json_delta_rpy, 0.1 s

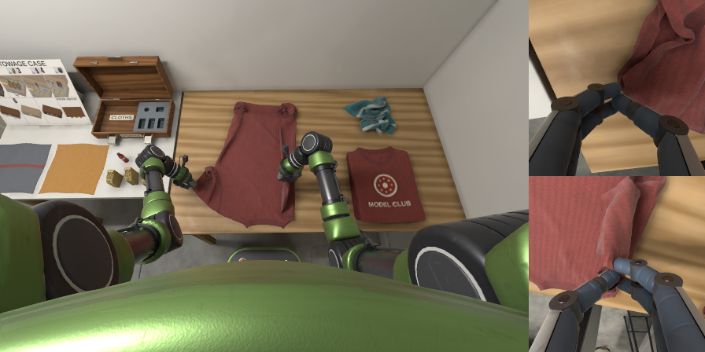R 435 -94 148, 2 0 -100, 34 -94 0, 0, tips 0 -5 146, 12 5 147, -12 5 147. L 442 326 49, 1 0 -100, -26 -97 0, 0, tips 0 3 142, 12 -4 147, -12 -4 147. Base. Head 0 68. Camera 90 1 1021, 37 0 -93, 0 -100 0

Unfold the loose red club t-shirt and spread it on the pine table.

{"right": {"position": {"x": 0.1, "y": -3.8, "z": 4.2}, "rotation": {"roll": 0.0, "pitch": 0.1, "yaw": -0.2}}, "left": {"middle": {"middle_x": 0.0, "middle_y": -1.0, "middle_z": 0.6}}}
